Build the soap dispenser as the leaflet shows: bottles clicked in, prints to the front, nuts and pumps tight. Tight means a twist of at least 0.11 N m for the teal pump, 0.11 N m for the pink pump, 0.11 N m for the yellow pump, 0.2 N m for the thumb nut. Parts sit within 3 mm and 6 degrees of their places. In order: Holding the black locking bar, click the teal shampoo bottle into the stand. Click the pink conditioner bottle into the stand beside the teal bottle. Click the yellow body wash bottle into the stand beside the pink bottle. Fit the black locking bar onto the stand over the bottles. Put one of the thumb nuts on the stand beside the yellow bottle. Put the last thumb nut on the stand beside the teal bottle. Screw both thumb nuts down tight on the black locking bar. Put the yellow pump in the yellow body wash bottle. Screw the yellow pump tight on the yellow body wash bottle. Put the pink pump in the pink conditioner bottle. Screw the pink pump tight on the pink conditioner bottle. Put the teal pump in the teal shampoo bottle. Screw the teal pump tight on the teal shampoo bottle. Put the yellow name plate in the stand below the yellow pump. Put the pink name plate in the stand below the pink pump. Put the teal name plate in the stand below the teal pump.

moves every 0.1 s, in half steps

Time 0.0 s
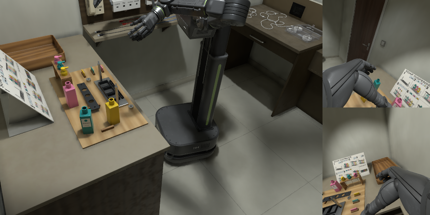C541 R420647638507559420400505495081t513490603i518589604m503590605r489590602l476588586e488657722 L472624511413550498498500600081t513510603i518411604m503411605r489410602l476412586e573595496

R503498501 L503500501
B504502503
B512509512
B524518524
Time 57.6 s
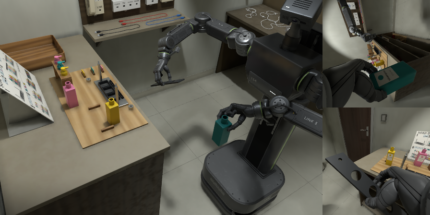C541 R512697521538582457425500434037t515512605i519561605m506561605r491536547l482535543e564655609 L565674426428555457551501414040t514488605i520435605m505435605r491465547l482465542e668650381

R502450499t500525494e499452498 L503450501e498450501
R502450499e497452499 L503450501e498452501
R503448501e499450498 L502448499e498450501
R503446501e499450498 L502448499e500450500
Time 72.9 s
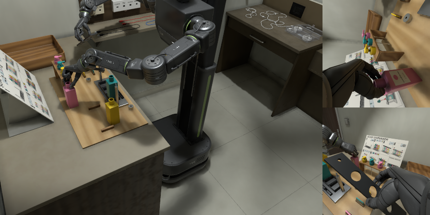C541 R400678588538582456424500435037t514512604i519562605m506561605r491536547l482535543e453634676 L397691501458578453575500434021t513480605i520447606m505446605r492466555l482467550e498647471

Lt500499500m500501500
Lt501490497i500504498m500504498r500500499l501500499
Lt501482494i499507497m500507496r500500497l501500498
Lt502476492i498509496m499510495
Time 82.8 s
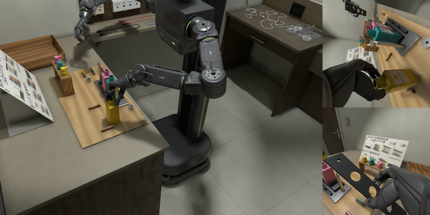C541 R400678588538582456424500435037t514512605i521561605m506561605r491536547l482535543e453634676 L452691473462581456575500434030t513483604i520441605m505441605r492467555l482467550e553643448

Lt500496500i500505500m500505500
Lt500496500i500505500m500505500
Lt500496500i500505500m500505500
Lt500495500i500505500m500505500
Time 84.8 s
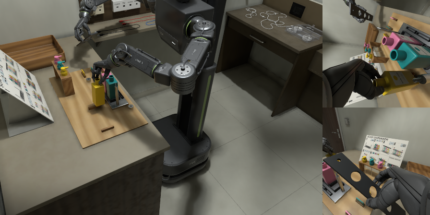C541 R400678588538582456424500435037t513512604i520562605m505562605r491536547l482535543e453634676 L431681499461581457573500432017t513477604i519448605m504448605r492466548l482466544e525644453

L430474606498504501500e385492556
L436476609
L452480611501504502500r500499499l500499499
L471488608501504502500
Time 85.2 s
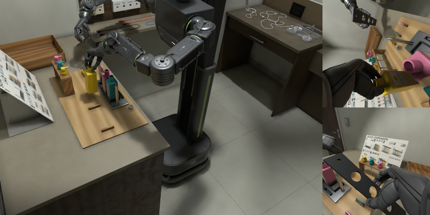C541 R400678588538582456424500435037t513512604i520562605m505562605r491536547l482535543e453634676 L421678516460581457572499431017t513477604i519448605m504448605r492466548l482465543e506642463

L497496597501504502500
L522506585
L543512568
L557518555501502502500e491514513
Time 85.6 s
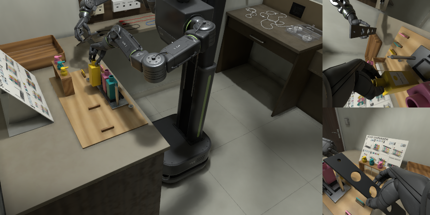C541 R400678588538582456424500435037t513512604i520562605m505562605r491536547l482535543e453634676 L424679533459581458571500430017t513477604i519448605m504448605r492465547l482465543e498645471

L556516540
Rt503524494m500488496 L546514527
L529508515
L515504508
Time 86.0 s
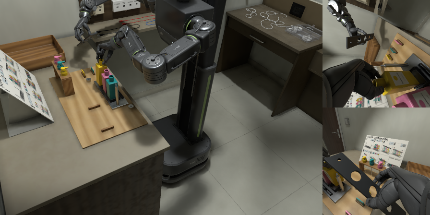C541 R400678588538582456424500435037t514513604i520562605m505562605r491536547l482535543e453634676 L431681537458581459571501429017t513477604i519448605m504448605r492465547l482465543e498646471

hold
hold
L504498498
hold
hold
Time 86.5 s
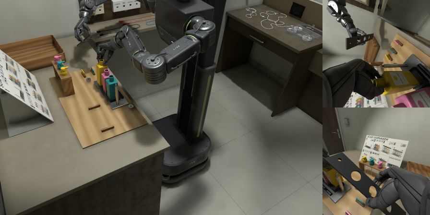C541 R400678588538582456424500435037t514513604i520562605m505562605r491536547l482535543e453634676 L431681538458581459571500429017t513477604i519448605m504448605r492465547l482465543e498647471

hold
L504498498
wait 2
L504500498501500497500
L504504498506502493500
L504508498509502491500
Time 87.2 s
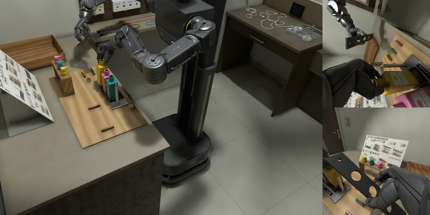C541 R400678588538582456424500435037t514513604i520562605m505562605r491536547l482535543e453634676 L431682537460582460570500429017t513477604i519448605m504448605r492465547l482465543e498647471

L503510496509502491500
L501512497507502492500
L502512499
L503510501t500480494r499499500
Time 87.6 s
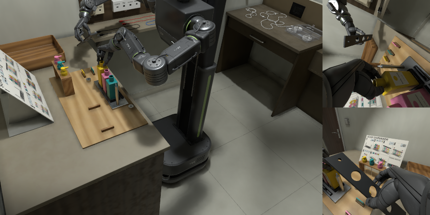C541 R400678588538582456424500435037t514513604i520562605m505562605r491536547l482535543e453634676 L431684537463586464570500428017t513477604i519448605m504448605r492465547l482465543e499648470

Rt501524495 L504510500
L504510500
L504510498
L502508499
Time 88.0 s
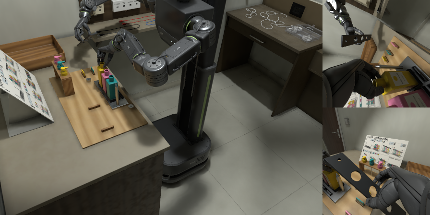C541 R400678588538582456424500435037t513513604i520562605m505562605r491536547l482535543e453634676 L431686537463586464570500428017t512477604i519448605m504448605r491464547l482465543e500649470

hold
hold
hold
hold
L504502498
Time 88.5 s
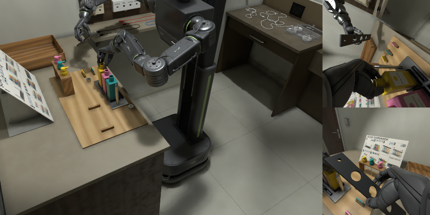C541 R400678588538582456424500435037t513513605i520562605m505562605r491536547l482535543e453634676 L431687537463586464570500428017t512477604i519448605m504448605r491464547l482465543e500649471

L504508498
L504510498
L504512500
L504512500
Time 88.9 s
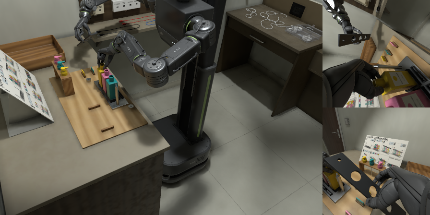C541 R400678588538582456424500435037t513513605i520562605m505562605r491536547l482535543e453634676 L431688537463586464570500428017t511477604i519448605m504448605r491464547l482465543e500650471

L502516499
L501520497t503480493m501509496
L501522497
L503526496
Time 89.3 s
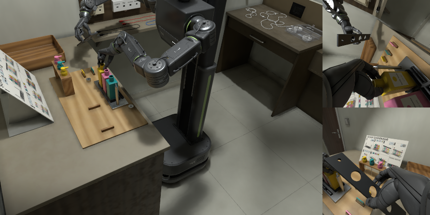C541 R400677588538582456424500435037t513513605i520562605m505562605r491536547l482535543e452634676 L431689538462585464570501428017t510478604i519449604m505448605r491464547l482465543e500651471

L503528496
L501500497500500500500
L502498495499500498500
hold
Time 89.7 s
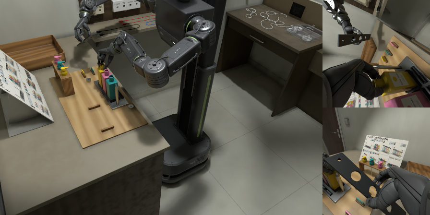C541 R400678588538582456424500435037t513513605i520562605m505562605r491536547l482535543e452634676 L431689538462585464570501428017t510478604i519449604m505448605r491464547l482465543e500651471

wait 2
L504502498
Lt502482495i499509497m499508497
L503504496t501493499i500504499m500504499
Lt500501500i500499500m500499500
Lt500501500
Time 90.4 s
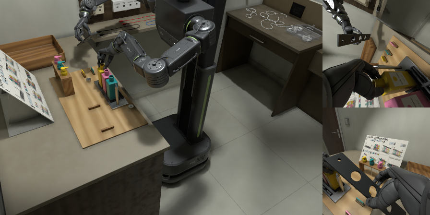C541 R400678588538582456424500435037t513513605i520562605m505562605r491536547l482535543e452634676 L431688538463585464570500428019t511479604i520448605m505446605r491464547l482465543e500651471

L503502496t500502500i500498500m500498500
L505490496499500498500t500502500i500497500m500498500
L505474496t500504500i500494501m500495500
R508494489501500502500 L509456487503494496500t501509500i500487500m500488499r500501504l500501501
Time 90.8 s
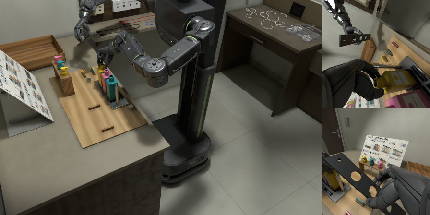C541 R400678588538582456424500435037t513513605i520562605m505562605r491536547l482535543e452634676 L431687537463586464570500428024t511481604i520444605m505444605r491464547l482465543e500650470

R518488476504502505500 L518444476508488494500t501507500i500485500m500489500r500501503l501502504
R533486453511504508500 L532440454516478486500t502505500i500491500m500493500r500502506l500501503e522442467
R547486430515504513500 L544440433522470481500t501502500i500498500l501501505e541428452
R559490408519506517500 L554446413531460477500r500500503e563422442
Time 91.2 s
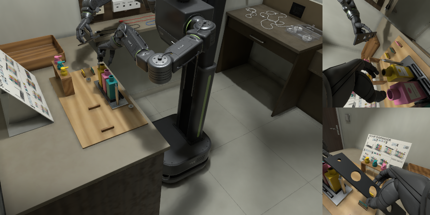C541 R404676582534585460423500436037t513513605i520562605m505562605r491536547l482535543e451634675 L436678531473590467577500436042t512488604i520432605m505434605r491466553l482466546e503642465

R565492394522506518500 L563452400537452476500r500500502l501501503e588446434
R571492387523508520500 L568460391544448475500r500500502l500501502
R570494385523508520500 L571466387547446478500l500500501
R570494385524510522500 L574472386549446482500l500500501
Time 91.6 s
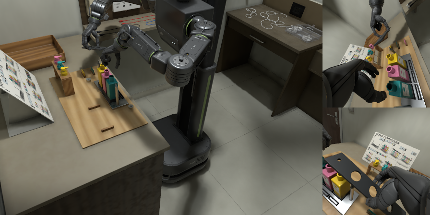C541 R416676561521594473421501439037t513513605i520562605m505562605r491536547l482535543e440638664 L448670511495599489594501465042t512488604i520433605m505434605r491466555l482467549e521635454

R570496385524510522500 L576474385549446486500
R572496385523510520500e420502339 L575476383550446490500
R574498384525508519500e430470318 L577478382552444493500
R571502387525506519500 L580478383552444498500
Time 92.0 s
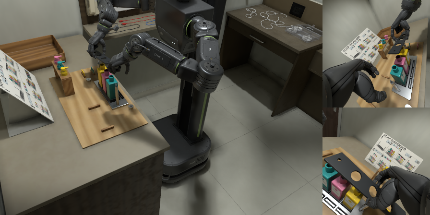C541 R428676541509599487417500444037t513513605i520562605m505562605r491536547l482535543e426640638 L461666492500598519600501497042t512488604i520433605m505434605r491466555l482467550e546636447

R567506393524506518500e472388312 L581478385551446500500
R558514411520506515500e496378332 L580478388549448506500
R545520430518506514500e512400360 L577480391546448509500
R530524455511504510500e516444402 L571482402541452512500
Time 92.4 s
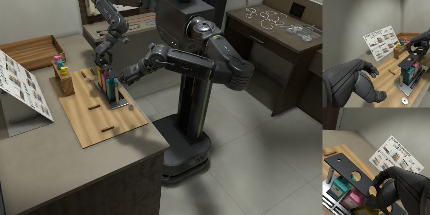C541 R437679526499600499415499447037t513513605i520562605m505562605r491536547l482535543e423622609 L474662473486588545596500529042t512488604i520433605m505434605r491466555l482467550e574634450

R516522477t500524495e514470440 L562484416537458513500
R507516492 L550488432530466512500
R502508499500500500500 L539494446523472511500
R501502502 L527498463515480508500
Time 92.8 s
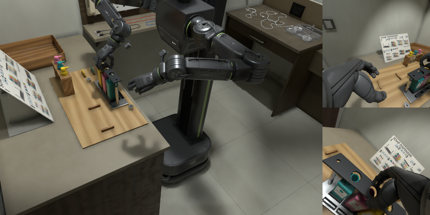C541 R438682524498600501415498447037t512512605i520561605m505562605r491536547l482535543e424618601 L481660462471578555589500546042t512488604i520433605m505434605r491466555l482467550e589630457

L518500478509488505500
L510500489504494503500
hold
hold
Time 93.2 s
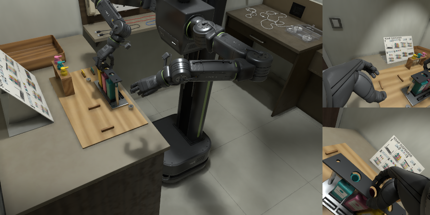C541 R438682523498600501415499447037t512512605i520561605m505562605r491536547l482535543e424618601 L483661458466575556586500551042t512488604i520433605m505434605r491466555l482467550e592629458

Rt503524495
hold
hold
hold
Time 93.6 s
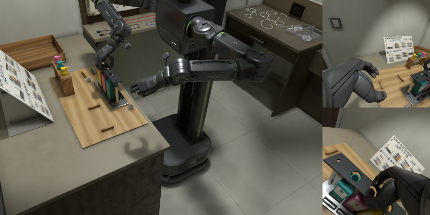C541 R438682523498600501415499447037t513512605i520562605m505562605r491536547l482535543e424618601 L483661458466576556586500551042t512488604i520433605m505434605r491466555l482467550e592629458

hold
R500498504 L501498506
R498498505 L499498507
L499498507
hold
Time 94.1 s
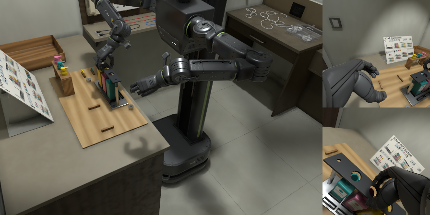C541 R438682524498600501415499447037t513512605i520562605m505562605r491536547l482535543e424618602 L483661459466575556586500551042t512488604i520433605m505434605r491466555l482467550e592629458

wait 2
R502500504
R502502504502502499500e502492495
R502506504e506486489
R501506502502504499500e506482489
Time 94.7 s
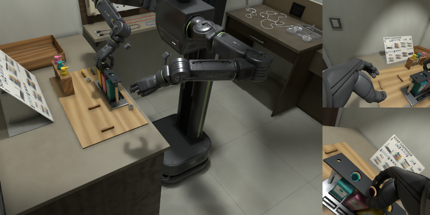C541 R438682524498600501415499447037t513512605i520562605m505562605r491536547l482535543e424617601 L483660459466576556586500551042t512488604i520433605m505434605r491466555l482467550e592629458

R501508502e506484489
R499508503e505486491
R499510503e504486494
R501510502e504484494
